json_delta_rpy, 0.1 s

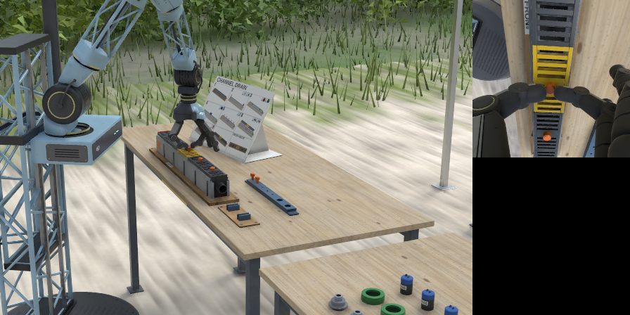R 406 307 103, 0 1 -100, 85 52 1, 9, tips 0 -19 158, 30 94 177, 0 14 160, -30 95 176. Base. Camera 989 -2410 925, -14 94 -30, 99 15 0

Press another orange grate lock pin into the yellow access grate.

{"arm": {"position": {"x": 0.8, "y": 0.2, "z": -1.0}, "grip": 0.00}}
